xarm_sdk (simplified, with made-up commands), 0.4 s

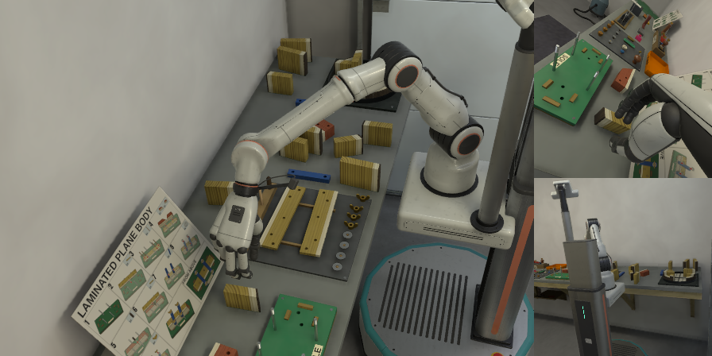R 511 528 987, 0 -1 -100, 8 100 -1, 36, tips 21 38 176, 33 95 178, 9 95 178, -14 57 94, -30 55 84. Base. Camera 51 1382 2164, 30 -67 -68, -94 -32 -9
arm.set_servo_cartesian([510.7, 527.8, 986.8, -179.3, 0.1, 175.6])
arm.set_gripper_position(222)
arm.move_thumb(21.0, 38.2, 176.3)
arm.move_index(33.5, 95.2, 177.8)
arm.move_middle(8.8, 94.9, 177.6)
arm.move_ring(-14.2, 57.2, 93.8)
arm.move_little(-30.0, 55.3, 84.3)
base.move(0.0, 0.0, 0.0)

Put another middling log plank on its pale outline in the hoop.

arm.set_servo_cartesian([517.9, 577.0, 973.6, -179.9, 0.1, 184.2])
arm.set_gripper_position(223)
arm.move_thumb(20.8, 38.2, 176.3)
arm.move_index(33.5, 94.8, 177.6)
arm.move_middle(8.8, 94.9, 177.5)
arm.move_ring(-14.3, 57.3, 93.9)
arm.move_little(-29.6, 55.2, 84.4)
base.move(-0.1, 0.1, 0.0)
